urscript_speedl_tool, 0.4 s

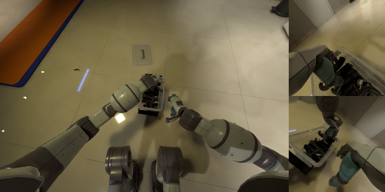R 197 686 181, 1 100 2, 0 -2 100, 90, tips 21 2 153, 29 113 155, 5 113 154. L 87 757 397, -1 100 -1, -41 -1 -91, 53, tips 22 -19 153, 30 -95 154, 6 -90 155. Base. Head 0 69. Camera 918, 0 93 36, 100 0 0

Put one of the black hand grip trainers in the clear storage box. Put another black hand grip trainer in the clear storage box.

speedl(in_tool([0.000, 0.000, 0.000, 0.00, 0.00, 0.00]), a=5) # right
rq_move(61) # right
set_thumb([0.000, 0.000, 0.000]) # right
set_index([0.000, 0.000, 0.000]) # right
set_middle([0.000, 0.000, 0.000]) # right
speedl(in_tool([0.003, -0.001, 0.117, 0.00, 0.00, 0.00]), a=5) # left
rq_move(173) # left
set_thumb([0.000, 0.000, 0.000]) # left
set_index([0.000, 0.000, 0.000]) # left
set_middle([0.000, 0.000, 0.000]) # left
set_base([0.000, 0.000, 0.000])
set_head([0.00, 0.00])
